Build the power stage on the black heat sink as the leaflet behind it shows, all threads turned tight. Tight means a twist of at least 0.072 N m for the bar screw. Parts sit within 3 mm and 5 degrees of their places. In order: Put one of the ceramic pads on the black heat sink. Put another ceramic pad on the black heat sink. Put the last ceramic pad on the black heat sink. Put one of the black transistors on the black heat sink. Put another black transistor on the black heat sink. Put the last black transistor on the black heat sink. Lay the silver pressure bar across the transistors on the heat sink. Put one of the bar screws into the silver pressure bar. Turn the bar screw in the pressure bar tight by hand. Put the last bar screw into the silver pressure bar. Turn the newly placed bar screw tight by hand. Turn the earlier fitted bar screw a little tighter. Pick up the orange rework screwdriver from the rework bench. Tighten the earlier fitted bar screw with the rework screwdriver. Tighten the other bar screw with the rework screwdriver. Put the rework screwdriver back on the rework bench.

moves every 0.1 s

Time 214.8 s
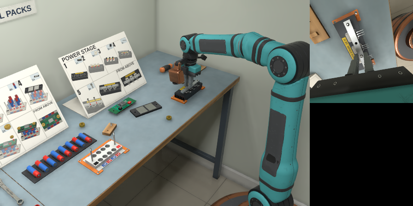C533 R541702591500600500576500435015

R501499499500435500500
R501499499500435500500
R501499499500437500500
R501498499500454500500
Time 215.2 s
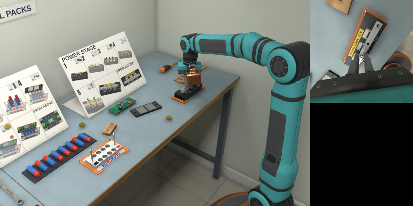C533 R541702590500600500599500511015

R501498499500476500485
hold
hold
hold
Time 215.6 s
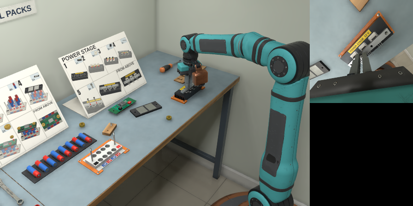C533 R541702590500600500595500532008

R501499500500502500500
R501499500500518500500
R501499499500540500500
R501499499500557500500
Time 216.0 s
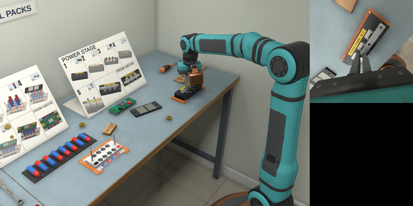C533 R541702590500600500600500502008

R501499499500563500500
R501499499500564500500
R501499499500565500500
R501499499500565500500
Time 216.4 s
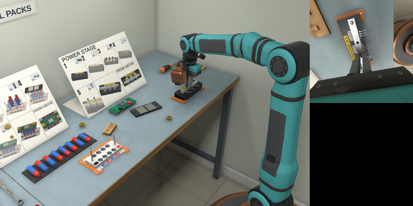C533 R541702590500600500570500429008

R501499499500565500500
R501499499500564500500
R501499499500564500500
R501499499500565500500
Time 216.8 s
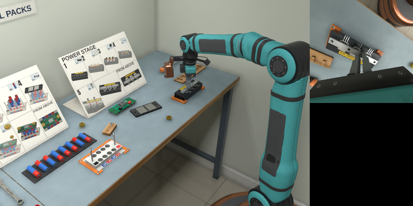C533 R541702591500600500497500400008

R501499499501565500500
R501499499501565500500
R501499499501564500500
R501499499500564500500
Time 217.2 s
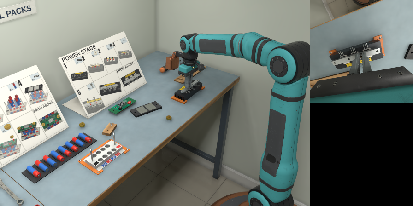C533 R541702591500600500425500434008

R501499499500565500500
R501499499500565500500
R501498499500565500500
R501498499500564500500
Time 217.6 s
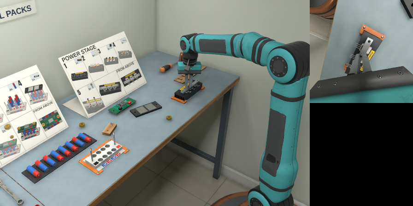C533 R541702591500600500400500510008

R501498499500564500500
R501498499500565500500
R501498499500565500500
R501498499500565500500
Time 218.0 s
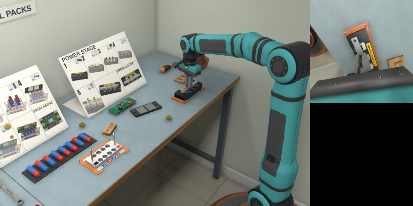C533 R541702591500600500439500579008

R500498499500564500500
R500498499500564500500
R500498499500565500500
R500498499500565500500
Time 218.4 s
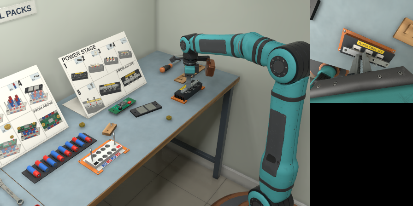C533 R541702591500600500515500599008

R501498499500565500500
R501498499500558501500
R501498499500537501500
R501498499500517501500
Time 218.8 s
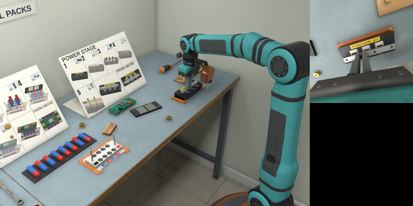C533 R541702590500600501570500571008

R501498499499504500500
hold
hold
R501498499500500500510
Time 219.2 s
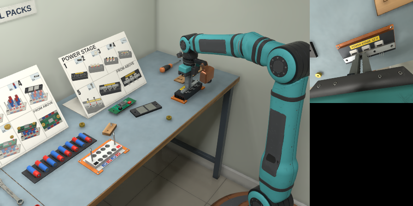C533 R541702590500600500571500570008

R501498499500500500507
hold
hold
R500499500500493500500
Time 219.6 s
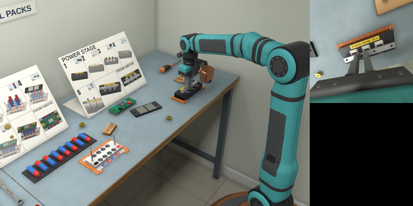C533 R541702590500600500571500570015

R500499500500473500500
R501499499500452500500
R501499499500440500500
R501498499501436501500
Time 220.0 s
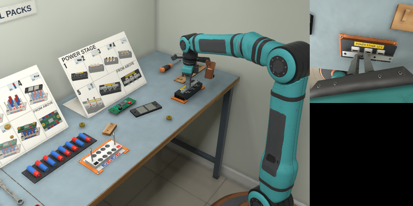C533 R541702590500600500521500598015

R501499499501435501500
R501499499500435500500
R501499499500435500500
R500499500500436500500
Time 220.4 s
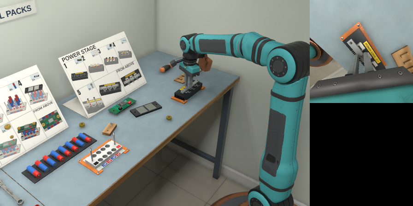C533 R541702591500600499443501582015

R501498499501436500500
R501498499501435500500
R501498499500435500500
R501499499500435500500
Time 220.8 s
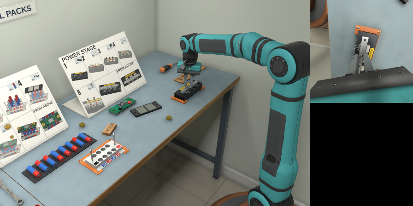C533 R541702590500600500401501515015

R501499499500436500500
R501499499500436501500
R501498499500435501500
R501499500500435500500
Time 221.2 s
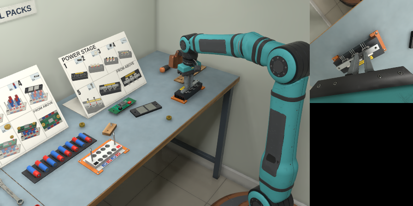C533 R541702590500600500421500438015

R501499499500435500500
R501499499500436500500
R501499499500436500500
R501498499500435500500
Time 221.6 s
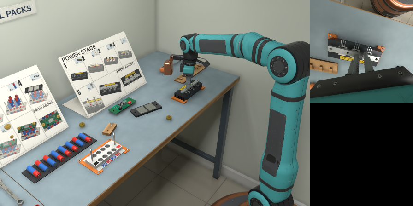C533 R541702590500600500491500400015

R501499499500435500500
R501499500500435500500
R501499500499436500500
R500498500499436500500
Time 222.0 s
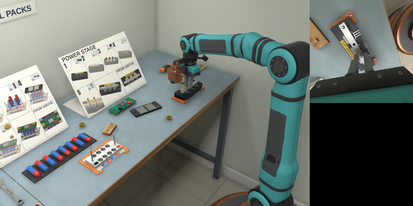C533 R541702591500600500566500425015

R500498499500435500500
R501498499500435500500
R501499499500435500500
R501499499500436500500
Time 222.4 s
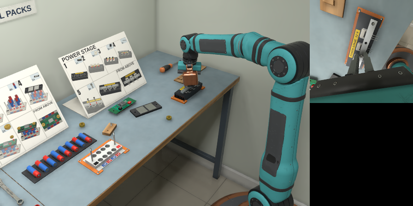C533 R541702591500600500600500497015

R501499499500450500500
R501498499500472500485
hold
R501499500500498500500
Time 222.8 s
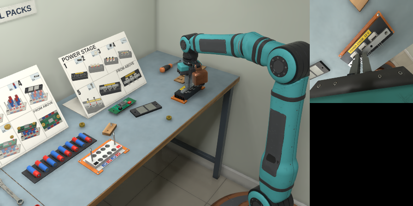C533 R541702590500600500595500532008

hold
hold
R501499499501514500500
R501499499501536500500
R501499499500555500500
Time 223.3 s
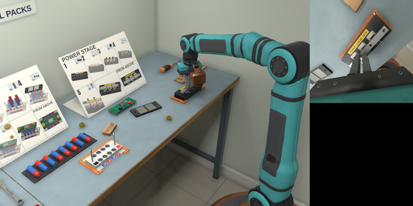C533 R541702590500600500599500515008

R501499499500563500500
R501499499500564500500
R501499499500564500500
R501499499500565501500
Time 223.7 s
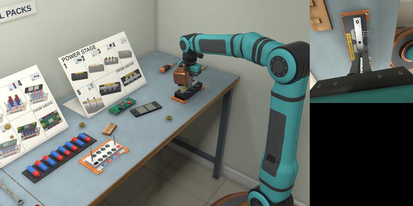C533 R541702590500600500580500440008

R501499499500565501500
R501499499500565501500
R501499499500564500500
R501499499500565500500
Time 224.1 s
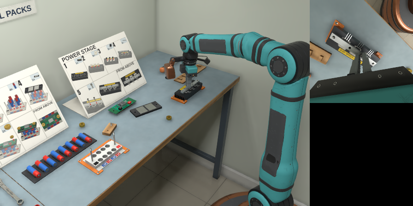C533 R541702590500600500511500401008

R501499499500565500500
R501499499501565500500
R501499499501564500500
R501499499500564500500
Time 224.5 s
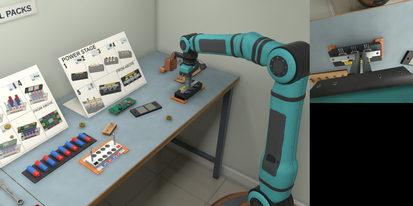C533 R541702591500600500435500424008

R501499499500565500500
R501499499500565500500
R501499499500565500500
R501499499500564500500
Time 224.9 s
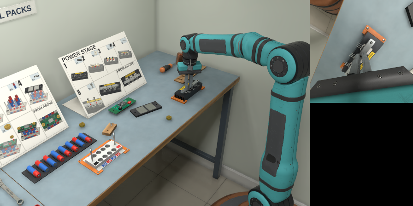C533 R541702591500600500400500495008

R501499499500564500500
R501499499500564500500
R501499499500565500500
R501499499500565500500
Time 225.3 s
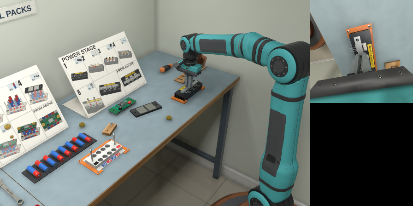C533 R541702591500600500428500569008

R500499499500565500500
R500499499500565500500
R500499499499565500500
R500498499499564500500
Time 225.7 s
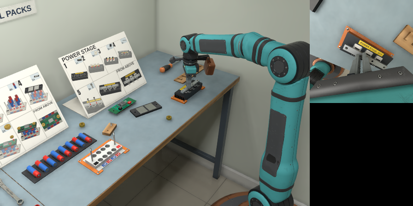C533 R541702591500600501502499600008

R500498499499564500500
R500498499500561500500
R500498499500542501500
R500498499500521501500
